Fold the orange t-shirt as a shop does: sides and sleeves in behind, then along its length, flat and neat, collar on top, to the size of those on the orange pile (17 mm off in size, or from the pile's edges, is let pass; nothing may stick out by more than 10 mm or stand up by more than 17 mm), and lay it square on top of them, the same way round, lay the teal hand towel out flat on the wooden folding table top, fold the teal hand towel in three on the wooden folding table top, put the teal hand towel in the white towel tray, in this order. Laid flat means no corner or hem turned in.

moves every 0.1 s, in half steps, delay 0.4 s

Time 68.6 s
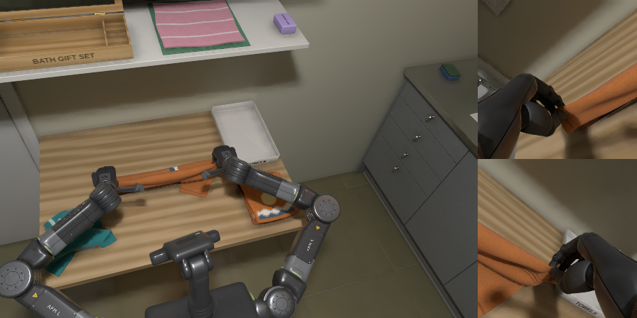C550 R500781475491595530471469590000t517548621i523559625m504555624r488553622l473555609e586757413 L408781445490595530529531410000t517456622i522442625m504446624r488448622l472446609e371756347

R507504476502500502500 L507504476
R507502478 L506504478502500500500
R506502482502500500500 L506502482
R504500489502500500500 L504500489
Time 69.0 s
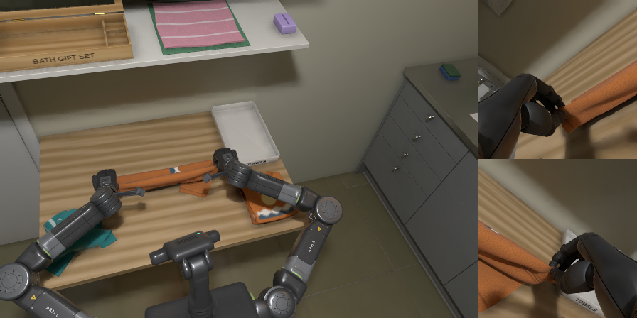C550 R500782473490595531471468590000t517548621i523559625m504555624r488553622l473555609e588758412 L409782443490595531529532410000t517456622i522442625m504446624r488448622l472446609e370757345

hold
R502498498 L500498498500500502500
L500498498
hold
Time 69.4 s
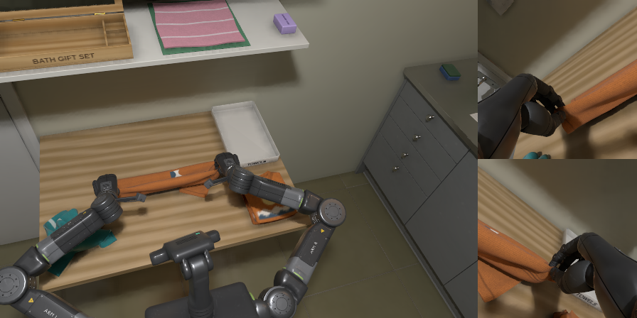C550 R502783468489594532471466589000t517548621i523559625m504555624r488553622l473555609e590759410 L410783439490594532529534410000t517456622i522442625m504446624r488448622l472446609e368758343

hold
hold
R500504498 L502504498502500500500
R500512498502500502500 L502512498504500499500
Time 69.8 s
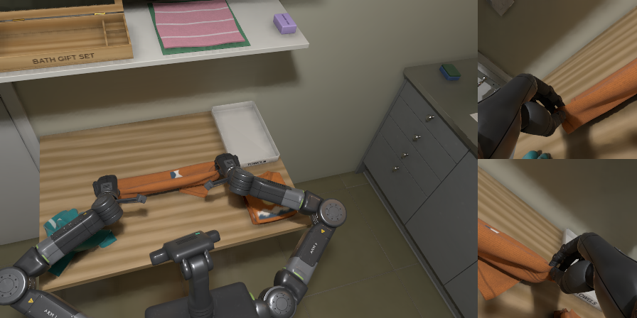C550 R502783468489594533471465589000t517548621i523559625m504555624r488553622l473555609e591759410 L410783438489594532529534411000t517456622i522442625m504446624r488448622l472446609e368758343

R499520496504500501500e504506499 L501520496504500501500
R501522496504500501500 L501520496504500501500
R501522496507500503500 L501522496506502501500
R501524496 L501524496506500501500
R503526493507500503500 L501526494507500503500
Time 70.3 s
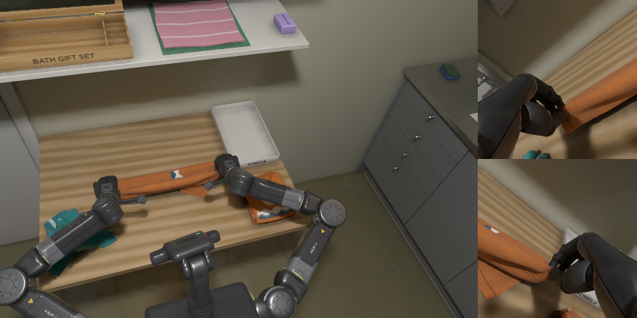C550 R502784468489594533471465589000t517548621i523559625m504555624r488553622l473555609e591760410 L410784438489594533529535411000t517456622i522442625m504446624r488448622l472446609e368759343

R504526489507500503500 L504526489507500503500e494510493
R504526483507500503500 L506526482509500502500
R506524478507500503500 L507524478509500502500
R507522476509500502500 L507524476507500503500
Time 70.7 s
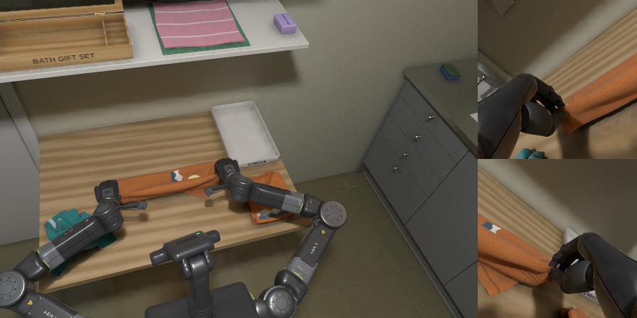C550 R502789467488592537472461588000t517548621i523559625m504555624r488553622l473555609e592762410 L410789438489592536528538412000t517456622i522442625m504446624r488448622l472446609e367762342

R507522476 L507524476507500503500
R507522478506500501500 L505522476507500503500
R506522478506500501500 L506520478506500501500
R506520480 L506518480504500501500
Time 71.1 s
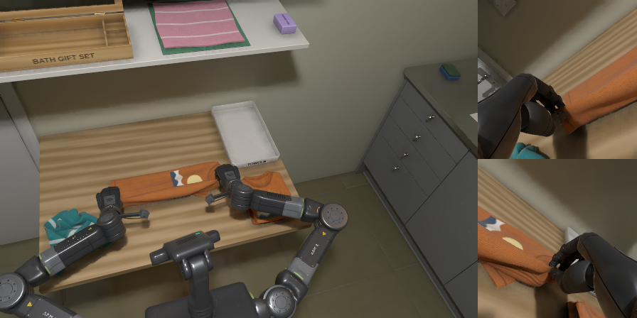C550 R503794465486590541473457586000t517548621i523559625m504556624r488553622l473555609e594765409 L411794435487590541528543414000t517456622i522442625m504446624r488448622l472446609e366764340

R506516482504500501500 L506516482504500501500
R504514483504500501500 L507514484504500501500
R505512485504500501500 L503512487
R502506491502500502500 L502506491
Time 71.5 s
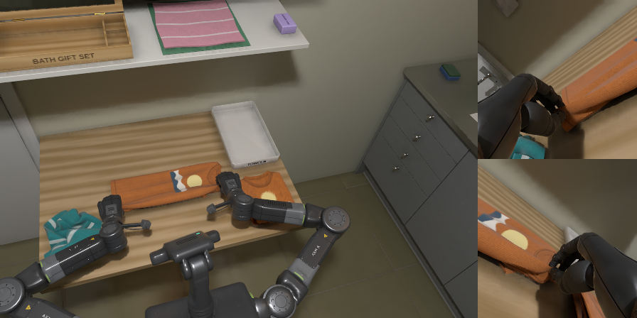C550 R504799461486588545473453584000t517548621i523559625m504556624r488553622l473555609e597768408 L412799431486588545527547416000t517456622i522442625m504446624r488448622l472446609e364768338

L501502494
hold
hold
hold
